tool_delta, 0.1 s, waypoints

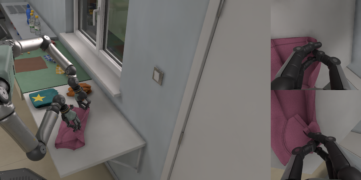R -240 1205 1295, 45 89 0, 89 -45 -3, 0, tips 0 2 140, 23 -12 140, 0 15 150, -23 -11 140. L -212 1244 1575, 44 90 -1, 90 -44 -2, 0, tips 0 -1 140, 23 6 141, 0 -16 149, -23 4 142. Base. Camera 2049, 7 55 83, 99 -12 0

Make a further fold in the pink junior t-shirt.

R500478502496500500500t500515490i500500500m500475489r500501500 L501494500495500500500t500486491i500500500m500523491r500502499
